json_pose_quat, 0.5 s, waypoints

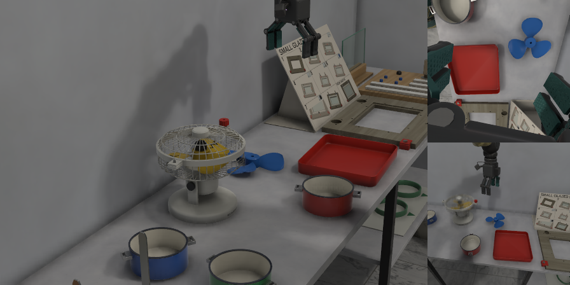R 666 -408 364, -1 -1 -100, 88 -48 0, 112. Camera 294 1286 822, 31 -87 -38, -95 -32 -2
{"arm": {"position": [0.666, -0.408, 0.364], "rotation": [0.000, 0.861, 0.508, -0.005], "gripper": 0.112}}

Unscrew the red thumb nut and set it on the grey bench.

{"arm": {"position": [0.747, -0.343, 0.321], "rotation": [0.003, 0.992, 0.128, -0.003]}}
